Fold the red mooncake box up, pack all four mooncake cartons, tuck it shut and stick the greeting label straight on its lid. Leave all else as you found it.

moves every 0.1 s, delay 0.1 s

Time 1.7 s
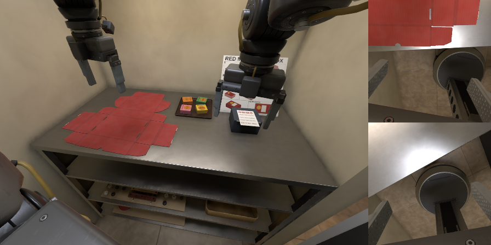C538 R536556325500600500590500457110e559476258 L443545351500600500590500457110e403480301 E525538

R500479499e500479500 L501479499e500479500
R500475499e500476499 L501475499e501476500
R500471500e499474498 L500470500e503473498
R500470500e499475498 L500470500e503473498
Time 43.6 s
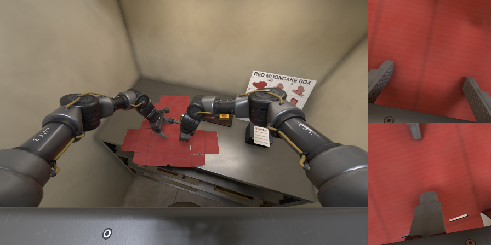C554 R495677350480597515512488599000e564585328 L474684370542591498495500400097e419588326 E500554

R491501447493507491500
R491501447493507491500e471505495
R491501448493506492500e466497497
R492502450493506492500e463489498
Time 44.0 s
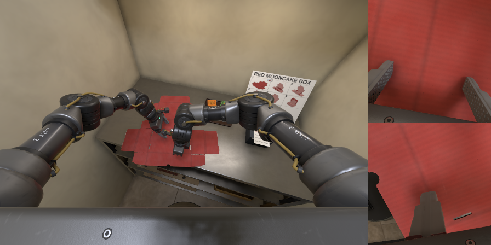C554 R492677330491599507520495598000e555587327 L474684370542591498495500400097e419588326 E500554

R493510456494505494500e468497495
R494517465496503496500
R497516480
hold
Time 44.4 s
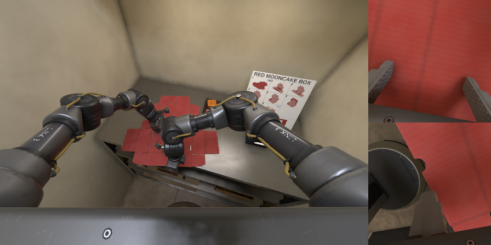C554 R489680312499600501526500597000e544587325 L474684370542591498495500400097e419588326 E500554

hold
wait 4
R500501503
hold
hold
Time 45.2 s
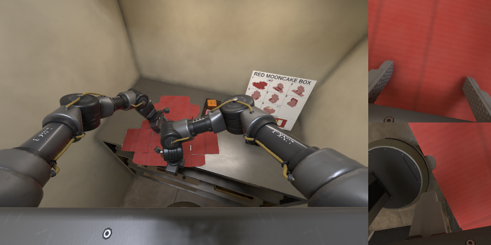C554 R489682310500600500526500597000e543588324 L474684370542591498495500400097e419588326 E500554

hold
R500507502500502501500
R499512502500504502500 L498514495
R500513503499503502500
R500509506
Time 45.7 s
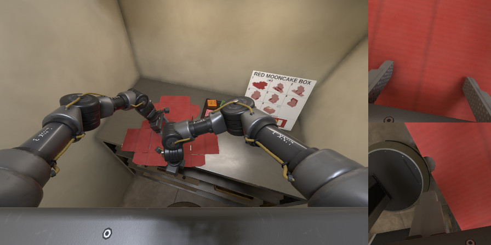C554 R489684310498600500529500596000e544590323 L474684370542591498495500400097e419588326 E500554

R500504509
R500502509
R500501509 L498514494497501501500
R500501509 L498514493
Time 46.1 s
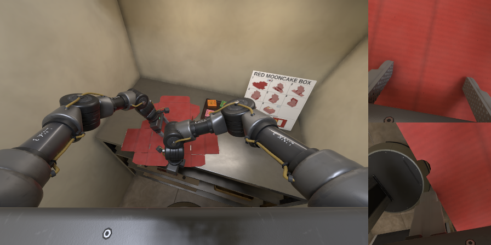C554 R489686311497600499529501596000e545591323 L474684370542591498495500400097e419588326 E500554

R500501509
L498514493497502502500
hold
hold
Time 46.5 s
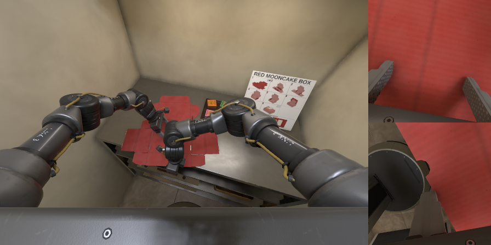C554 R489686312497600498529503596000e545591323 L474684370542591498495500400097e418588326 E500554

R500501509
R500501510502501501500
R500500510502501502500
R500499510502501504500
R500498510502501508500
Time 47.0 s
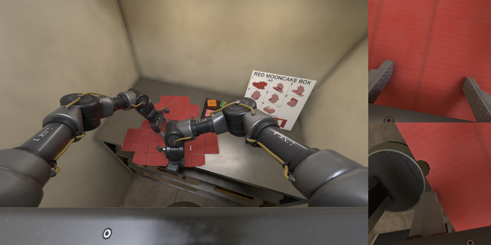C554 R489686312496600498529503596000e546591324 L474684370542591498495500400097e419588326 E500554

R500498510503501511500
R500498510503501514500
R499497510503501515500
R499496510502501515500e540504500
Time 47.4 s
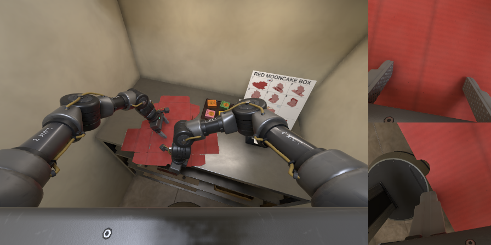C554 R489685312484599499528506596000e556593324 L474684370542591498495500400097e419588326 E500554

R499496510502501514500e536503499
R500497510503497509500
R500498510505494504500
R500498509506491501500
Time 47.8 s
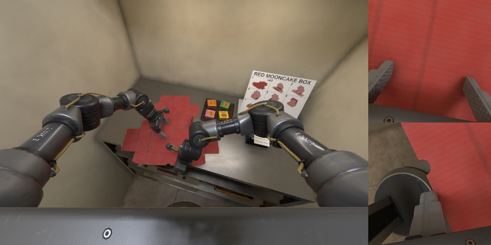C554 R489684312467594499525510596000e568594324 L473684370541591498495500400097e418588326 E500554

R500498509506490500500
R501497509505490500500
R501496509505490500500
R501496510506490500500
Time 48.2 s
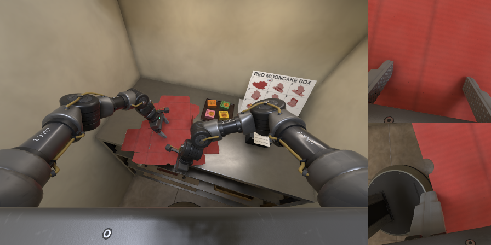C554 R489683312466594499511505599000e569593325 L473684370542591498495500400097e419588326 E500554

R500495510506491499500
R499490514505493498500
R498483519504495498500 L498514493497501501500
R498479525502499497500 L498514494
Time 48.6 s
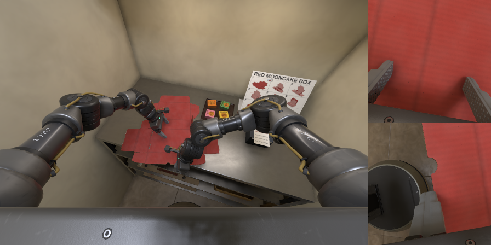C554 R490681313467594499498500600000e568590326 L473684370541591498495500400097e418588326 E500554

R498478530502502496500
R498481535501505495500e487475509 L499514495
R498486539501505495500e487479507
R498494543500505496500e488484505
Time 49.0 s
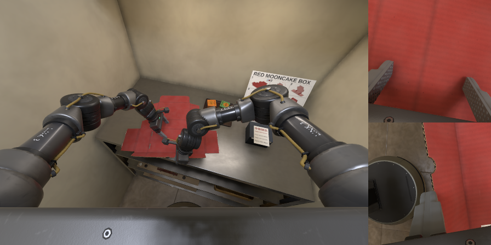C554 R490672320472596499498500600000e565581330 L473684370542591498495500400097e419588326 E500554

R499502542500504497500
R500507539
R501512536
R501517531
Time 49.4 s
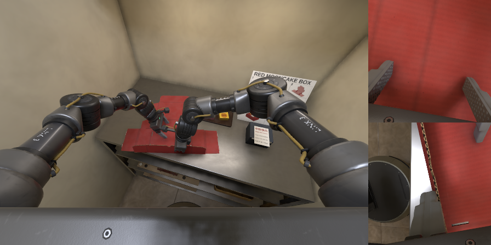C554 R490671334476597500504500600000e561577331 L474684370542591498495500400097e419588326 E500554

R501517523500500499500
R503504503500500496500
R505489484501500492500
R510485473500500487500
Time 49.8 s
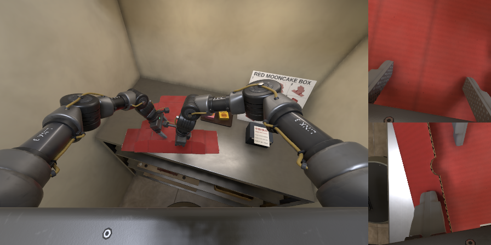C554 R490675341477597500504501600000e559579330 L474684370542591498495500400097e419588326 E500554

R515488471500500483500e475483502
R525495468499500484500
R533502465500500489500
R541511465499500494500
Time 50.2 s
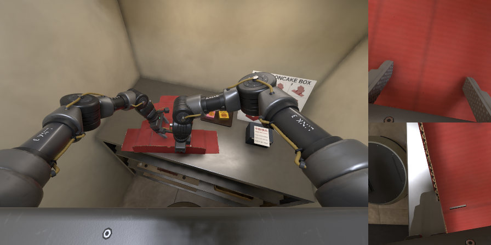C554 R494670331493600501504500600000e553573331 L474684370542591498495500400097e419588326 E500554

R545519470
R545527479
R542532489e536519494
R531526510
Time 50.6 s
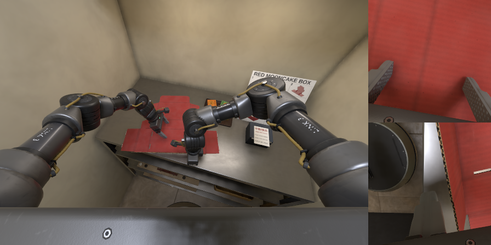C554 R512676317500600500504500600000e563579330 L473684370542591498495500400097e418588326 E500554

R520517530
R511507544
R506503548
R497501547
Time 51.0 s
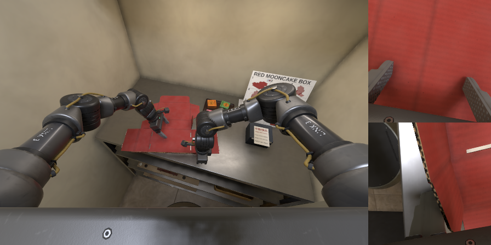C554 R520683322500600500503500600000e572581329 L473684370542591498495500400097e419588326 E500554

R486501544
R473501536e467497502
R463501526e457497501
R457501511e456501498
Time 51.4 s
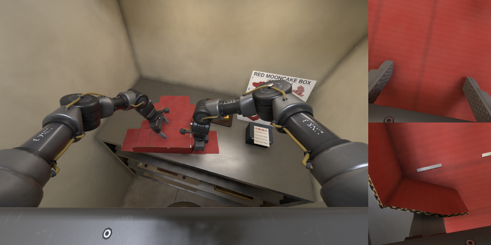C554 R517683340500600500504500600000e566580330 L473684370542591498495500400097e418588326 E500554

R457501498
R463501486
R472501481
R484501486
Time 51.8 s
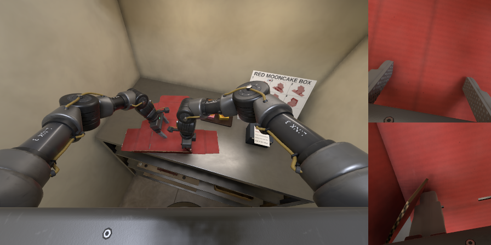C554 R502683341501600500503500600000e551580329 L474684370542591498495500400097e419588326 E500554

hold
hold
hold
R500499521500500501540 L494496494497500502460
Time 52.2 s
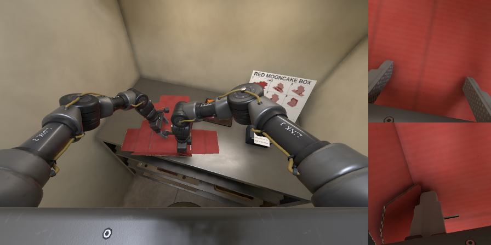C554 R498683337501600500504500600000e548581328 L474684370542591498495500400097e418588326 E500554

R499496540500500502540 L487479492497500503460
R497494548500500505540 L479463489499500506460e466468504
R494494537500500508540 L473457484500500509460e462465500
R493495530501500511540 L469455478501500511460e463465499
